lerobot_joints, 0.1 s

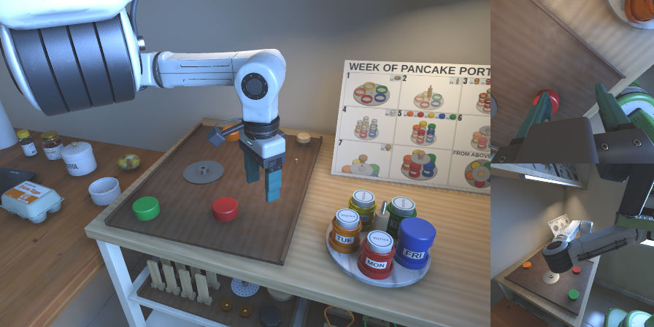R joints -44 73 101 130 -70 -93 -46, 596 -111 112, 0 0 -100, -66 -75 0, 66. Torso joints 506. Base. Camera 51 -287 531, 79 31 -54, 33 -94 -5
{"j1.pos": -44.3, "j2.pos": 72.7, "j3.pos": 100.6, "j4.pos": 130.3, "j5.pos": -70.1, "j6.pos": -93.4, "j7.pos": -45.8, "grip.pos": 70, "t1.pos": 506.1, "forward.pos": 0.0, "left.pos": 0.0, "turn_left.pos": 0.0}

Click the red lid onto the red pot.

{"j1.pos": -54.2, "j2.pos": 73.3, "j3.pos": 106.6, "j4.pos": 130.4, "j5.pos": -66.6, "j6.pos": -88.8, "j7.pos": -38.3, "grip.pos": 70, "t1.pos": 505.6, "forward.pos": 0.2, "left.pos": 0.0, "turn_left.pos": 0.0}
